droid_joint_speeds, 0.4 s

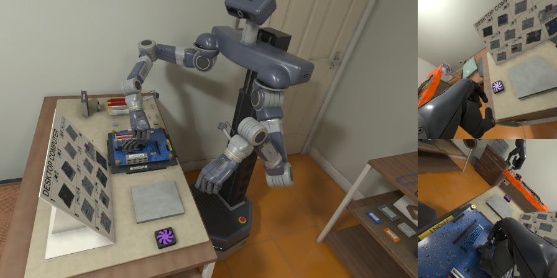R joints 48 84 -104 93 112 -50 -51, 449 -103 80, 0 0 -100, 9 100 0, 9, tips 18 30 106, 18 64 107, 7 44 74, -10 40 66, -21 39 59. L joints 72 45 -46 116 46 -102 4, 429 353 183, 0 0 -100, -100 0 0, 4, tips 18 -33 107, 18 -61 108, 6 -43 74, -10 -40 66, -21 -39 59. Torso joints 540. Base. Camera 836 772 797, -54 -61 -58, -80 58 14

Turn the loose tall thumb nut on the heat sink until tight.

[-0.51, -0.10, 0.23, -0.72, 0.34, -1.12, -1.53, 0.90, 0.000, 0.000, 0.000, 0.000, 0.000, 0.000, 0.000, 0.000, 0.000, 0.000, 0.000, 0.000, 0.000, 0.000, 0.000, 0.01, 0.00, 0.00, 0.01, 0.00, 0.00, 0.00, 0.96, 0.000, 0.000, 0.000, 0.000, 0.000, 0.000, 0.000, 0.000, 0.000, 0.000, 0.000, 0.000, 0.000, 0.000, 0.000, 0.001, 0.000, 0.000, 0.000]
